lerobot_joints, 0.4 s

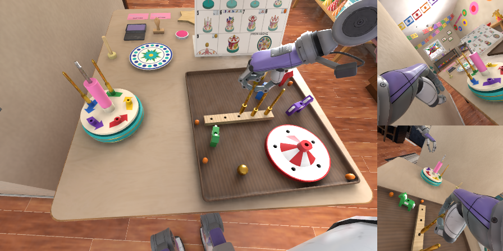R joints 108 94 -84 122 111 -46 -38, 414 -287 881, 6 8 -100, 57 81 10, 0, tips 17 35 106, 19 53 108, 7 45 64, -10 42 56. L joints 96 94 -80 108 149 -16 -67, 518 362 909, 43 -24 -87, -76 42 -50, 10, tips 15 -34 125, 21 -60 126, 4 -59 125, -12 -60 122. Torso joints 342. Base. Head -18 59. Camera 174 -21 1206, 48 -16 -86, -31 -95 0
{"right_j1.pos": 108.0, "right_j2.pos": 93.5, "right_j3.pos": -84.4, "right_j4.pos": 121.5, "right_j5.pos": 111.1, "right_j6.pos": -45.6, "right_j7.pos": -38.2, "right_grip.pos": 0, "right_thumb_x.pos": 17.5, "right_thumb_y.pos": 34.8, "right_thumb_z.pos": 106.2, "right_index_x.pos": 19.3, "right_index_y.pos": 53.3, "right_index_z.pos": 107.8, "right_middle_x.pos": 6.7, "right_middle_y.pos": 44.7, "right_middle_z.pos": 63.8, "right_ring_x.pos": -9.8, "right_ring_y.pos": 42.3, "right_ring_z.pos": 56.4, "left_j1.pos": 95.6, "left_j2.pos": 94.4, "left_j3.pos": -79.8, "left_j4.pos": 107.8, "left_j5.pos": 148.9, "left_j6.pos": -15.9, "left_j7.pos": -67.3, "left_grip.pos": 11, "left_thumb_x.pos": 14.7, "left_thumb_y.pos": -34.2, "left_thumb_z.pos": 124.5, "left_index_x.pos": 21.0, "left_index_y.pos": -59.5, "left_index_z.pos": 125.7, "left_middle_x.pos": 4.1, "left_middle_y.pos": -59.3, "left_middle_z.pos": 125.0, "left_ring_x.pos": -12.4, "left_ring_y.pos": -60.3, "left_ring_z.pos": 121.7, "t1.pos": 342.4, "forward.pos": 0.0, "left.pos": 0.0, "turn_left.pos": 0.0, "pan.pos": -18.2, "tilt.pos": 59.3}

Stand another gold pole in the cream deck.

{"right_j1.pos": 108.2, "right_j2.pos": 86.6, "right_j3.pos": -82.2, "right_j4.pos": 122.7, "right_j5.pos": 104.7, "right_j6.pos": -46.0, "right_j7.pos": -28.4, "right_grip.pos": 0, "right_thumb_x.pos": 18.3, "right_thumb_y.pos": 38.8, "right_thumb_z.pos": 104.0, "right_index_x.pos": 19.6, "right_index_y.pos": 50.0, "right_index_z.pos": 106.0, "right_middle_x.pos": 6.7, "right_middle_y.pos": 44.8, "right_middle_z.pos": 63.8, "right_ring_x.pos": -9.7, "right_ring_y.pos": 41.5, "right_ring_z.pos": 57.1, "left_j1.pos": 95.6, "left_j2.pos": 94.3, "left_j3.pos": -79.8, "left_j4.pos": 107.7, "left_j5.pos": 148.9, "left_j6.pos": -15.9, "left_j7.pos": -67.3, "left_grip.pos": 11, "left_thumb_x.pos": 14.6, "left_thumb_y.pos": -33.9, "left_thumb_z.pos": 124.3, "left_index_x.pos": 21.0, "left_index_y.pos": -59.7, "left_index_z.pos": 125.7, "left_middle_x.pos": 4.1, "left_middle_y.pos": -59.6, "left_middle_z.pos": 125.0, "left_ring_x.pos": -12.5, "left_ring_y.pos": -60.7, "left_ring_z.pos": 121.8, "t1.pos": 342.4, "forward.pos": -0.1, "left.pos": -0.1, "turn_left.pos": 0.0, "pan.pos": -18.2, "tilt.pos": 59.3}
